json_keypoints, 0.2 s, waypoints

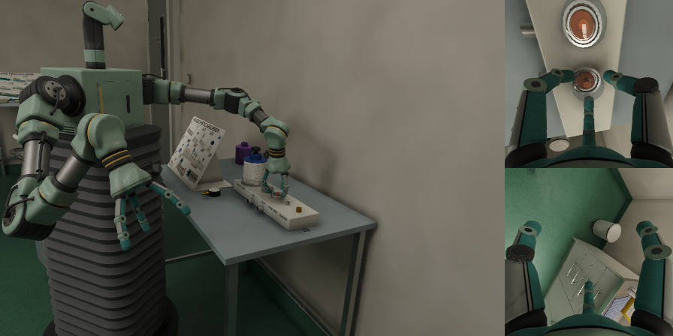R 504 -350 189, 53 0 -85, 70 -56 44, 142, tips 0 -82 147, 71 41 147, -71 41 147. L 609 282 84, 3 20 -98, 21 96 20, 50, tips 0 33 146, 29 -16 147, -28 -16 147. Base. Camera 951 -920 547, -34 89 -29, 93 37 5
{"right": {"points": [440.6, -350.5, 290.9, 447.4, -304.5, 153.7, 561.0, -396.1, 224.5], "thumb": [0.0, -81.9, 146.7], "index": [70.7, 40.8, 146.7], "middle": [-70.7, 40.8, 146.7]}, "left": {"points": [604.9, 258.3, 201.7, 616.3, 315.4, 91.1, 601.7, 248.2, 77.1], "thumb": [0.0, 33.4, 146.3], "index": [28.9, -16.4, 146.6], "middle": [-28.4, -16.2, 146.6]}, "base": [0.0, 0.0, 0.000]}

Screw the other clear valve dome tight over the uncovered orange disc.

{"right": {"thumb": [0.0, -81.8, 146.7], "index": [70.7, 40.8, 146.8], "middle": [-70.7, 40.8, 146.8]}, "left": {"points": [605.1, 258.1, 202.0, 615.0, 311.8, 90.5, 603.1, 250.9, 78.1], "thumb": [0.0, 29.5, 146.3], "index": [27.0, -15.9, 146.6], "middle": [-24.5, -14.3, 146.6]}, "base": [0.2, -0.1, 0.000]}
